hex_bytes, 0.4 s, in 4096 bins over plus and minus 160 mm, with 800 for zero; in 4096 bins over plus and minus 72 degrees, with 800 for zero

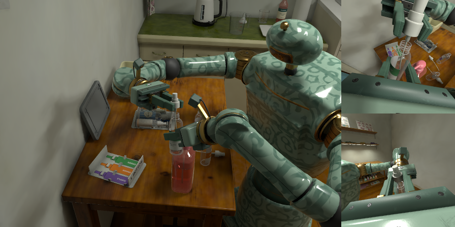R 18 475 665, 73 -8 -68, -68 -21 -70, 25. L 18 559 640, -62 57 55, 74 19 64, 37. Base. Camera 1618, 1 60 80, 100 -1 0

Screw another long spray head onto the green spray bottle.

7957DE81F7DE7F074AD03800800800800800800B53800800800
